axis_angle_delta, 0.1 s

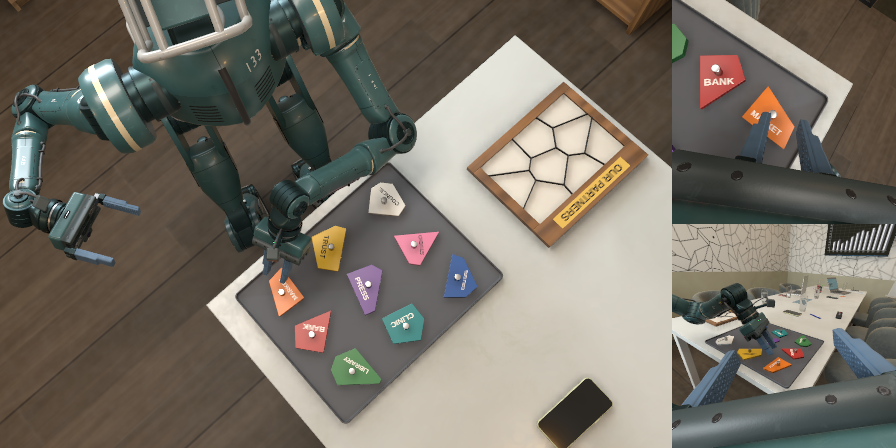R 263 -321 1025, 68 73 -7, 71 -64 28, 110. L 426 -93 846, 34 -46 -82, -81 -58 -1, 31. Base. Camera 829 -30 2271, -29 7 -95, 46 88 -8

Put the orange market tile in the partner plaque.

right position: 0.0 0.0 0.0
left position: 0.9 -0.4 -0.5
base: 0.0 0.0 0.0
